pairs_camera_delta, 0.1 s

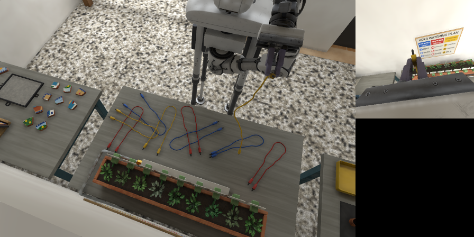R 258 -128 595, -24 97 -10, -96 -22 15, 12. Base. Camera 1169, -3 -46 -89

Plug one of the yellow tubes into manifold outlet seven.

position x=-12 y=-12 z=+20 rotation rx=-0.1 ry=+0.5 rz=+0.8 grip=-12 | base forward=+0 left=+0 turn_left=+0.0
